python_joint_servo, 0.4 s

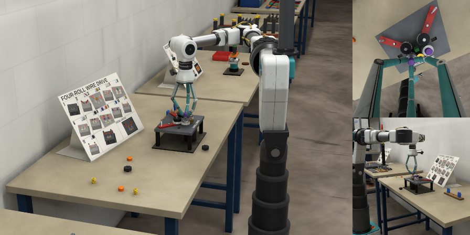R joints 89 85 -90 122 -92 88 15, 357 -349 148, 0 0 -100, -93 -37 0, 17, tips 0 -14 199, 13 7 199, -13 8 199. Torso joints 367. Base. Camera 187 1787 927, 9 -93 -35, -100 -10 -1
arm.servo_j([1.561, 1.491, -1.567, 2.133, -1.598, 1.544, 0.266])
arm.gripper.move(0.017)
arm.move_thumb(0.000, -0.014, 0.199)
arm.move_index(0.013, 0.007, 0.199)
arm.move_middle(-0.013, 0.008, 0.199)
torso.move(0.367)
base.move(0.000, 0.000, 0.000)

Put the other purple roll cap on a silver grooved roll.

arm.servo_j([1.553, 1.489, -1.571, 2.129, -1.605, 1.533, 0.264])
arm.gripper.move(0.002)
arm.move_thumb(0.000, -0.005, 0.196)
arm.move_index(0.000, 0.000, 0.194)
arm.move_middle(0.001, -0.002, 0.193)
